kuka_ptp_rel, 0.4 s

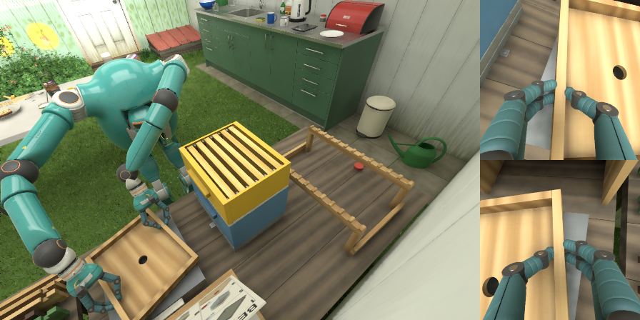R joints 83 62 -77 54 -73 36 -100, 720 -378 783, 53 21 -82, 23 -97 -9, 10, tips 0 -14 145, 12 12 146, -12 13 146. L joints 121 -2 -117 61 -104 57 28, 563 -157 785, 57 5 -82, 24 -96 11, 10, tips 0 14 144, 12 -12 145, -12 -14 145. Torso joints 427. Base. Camera 1124 -106 1528, -61 37 -70, 59 81 -8

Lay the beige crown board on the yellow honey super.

R: PTP_REL {A1 7.50, A2 5.58, A3 -4.15, A4 11.53, A5 -7.65, A6 2.31, A7 15.61}
R: GRIP(0.0)
L: PTP_REL {A1 7.43, A2 9.76, A3 2.21, A4 13.71, A5 0.45, A6 1.13, A7 0.94}
L: GRIP(0.0)
